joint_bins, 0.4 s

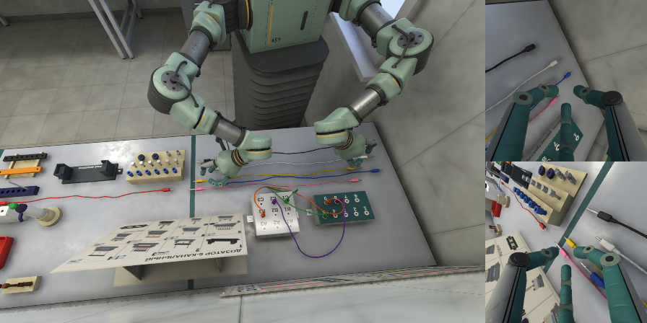R joints 94 38 -123 101 122 -129 32, 453 -390 68, -14 -69 -71, 14 69 -71, 28, tips 0 -22 146, 19 11 146, -19 11 147. L joints 96 1 -116 76 135 -138 26, 547 127 130, 10 70 -70, 10 70 71, 28, tips 0 22 147, 19 -11 147, -19 -11 147. Torso joints 349. Base. Camera 784 -354 777, -44 12 -89, 27 96 0

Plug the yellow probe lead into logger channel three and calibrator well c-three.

123 130 130 127 123 129 127 50 128 128 128 128 128 128 128 128 128 125 129 133 128 129 121 132 50 128 128 128 128 128 128 128 128 128 128 128 128 128
